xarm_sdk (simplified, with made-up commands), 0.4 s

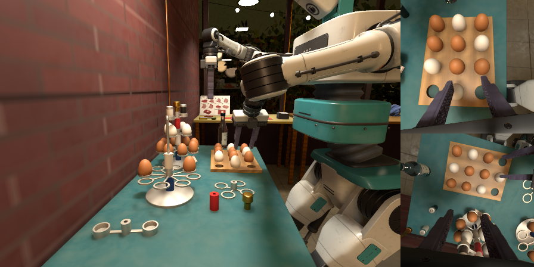R 441 -280 308, 0 -1 -100, 0 100 -1, 56. L 303 -161 104, 4 -44 -90, -99 -10 0, 56. Base. Camera 483 698 339, 1 -98 -21, -100 0 -1
right.set_servo_cartesian([440.7, -280.2, 307.8, -179.7, -0.1, 180.0])
right.set_gripper_position(375)
left.set_servo_cartesian([302.7, -161.5, 104.2, -180.0, -26.1, -84.2])
left.set_gripper_position(374)
base.move(0.0, 0.0, 0.0)

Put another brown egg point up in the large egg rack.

right.set_servo_cartesian([440.8, -280.1, 308.1, -179.7, -0.1, 180.0])
left.set_servo_cartesian([268.1, -213.7, 91.3, -179.9, -25.1, -87.1])
base.move(-0.1, 0.0, 0.0)
